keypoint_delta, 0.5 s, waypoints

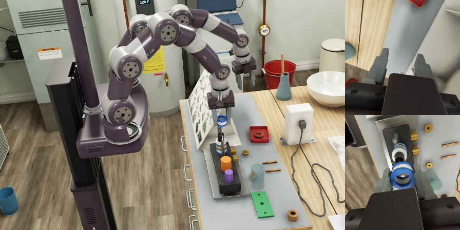R 107 909 1352, 1 100 1, 100 -1 7, 41. L 246 928 1658, 12 99 1, -96 12 -24, 51. Base. Camera 1131, -5 54 84, 100 9 0

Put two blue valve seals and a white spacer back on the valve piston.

R494501500503500500491501500 L501501500500500500500499500 B500500500
